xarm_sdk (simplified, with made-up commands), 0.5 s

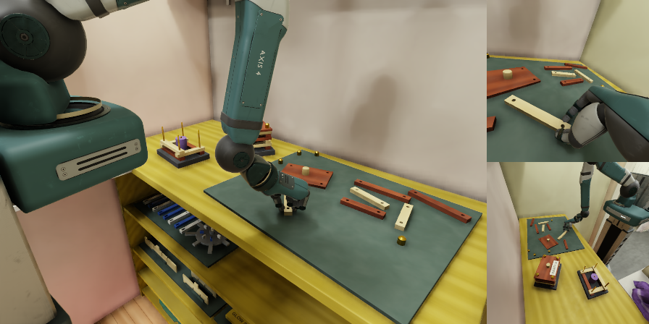R 432 -194 27, 36 19 -91, 49 -87 1, 7, tips 15 29 124, 16 58 125, 7 44 68. Base. Camera -106 -461 424, 72 55 -42, 60 -80 -1
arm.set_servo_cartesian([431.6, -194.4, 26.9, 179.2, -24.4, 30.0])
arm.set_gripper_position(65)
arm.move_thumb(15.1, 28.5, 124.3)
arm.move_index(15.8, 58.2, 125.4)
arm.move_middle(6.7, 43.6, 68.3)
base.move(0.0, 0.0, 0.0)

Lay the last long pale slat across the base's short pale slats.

arm.set_servo_cartesian([431.5, -194.6, 74.8, 179.2, -24.4, 30.0])
arm.set_gripper_position(0)
arm.move_thumb(16.2, 37.7, 122.3)
arm.move_index(16.6, 50.7, 123.5)
arm.move_middle(6.8, 43.7, 63.6)
